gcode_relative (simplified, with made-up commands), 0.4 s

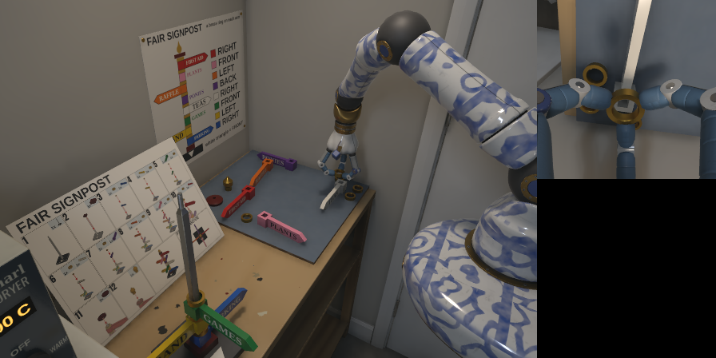R 507 -293 87, 1 0 -100, 94 -34 1, 27, tips 0 -23 132, 18 10 132, -18 10 132. Base. Camera 167 671 715, 44 -72 -54, -85 -52 1

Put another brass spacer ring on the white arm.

G91 G1 X-14.4 Y-4.8 Z2.1 A-0.2 B0.2 C-38.6 S11.7
